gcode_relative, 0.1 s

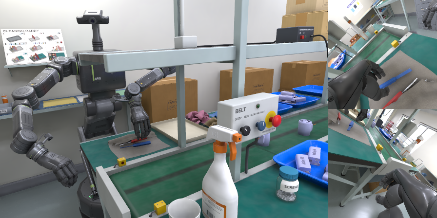R 626 -342 -26, 14 16 -98, 65 73 21, 26, tips 15 26 125, 21 67 125, 4 67 125, -13 68 121, -28 69 109. L 547 -3 54, 0 0 -100, -99 15 0, 32, tips 15 -23 124, 21 -70 126, 4 -71 125, -13 -70 121, -28 -72 109. Base. Camera 1483 -398 461, -83 48 -27, 51 86 -5

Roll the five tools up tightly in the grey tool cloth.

T1 G91 G1 X0.0 Y0.0 Z0.0 A0.0 B0.0 C0.0 S25.8
T2 G91 G1 X0.0 Y0.0 Z0.0 A0.0 B0.0 C0.0 S28.8
T2 M100 (thumb) 0.0 4.1 1.0
T2 M100 (index) 0.0 -0.6 1.0
T2 M100 (middle) -0.1 1.9 1.0
